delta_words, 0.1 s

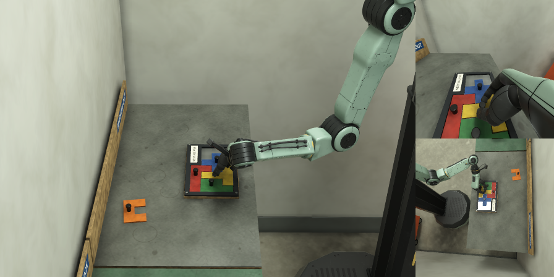R 37 1304 1710, -46 86 22, 43 0 90, 7, tips 20 37 148, 21 73 150, 8 54 76, -13 52 68. Camera 1344, 0 57 82, 100 0 0

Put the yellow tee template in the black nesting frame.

R up 6 open 3t500497500i499503500m500500500r500500500
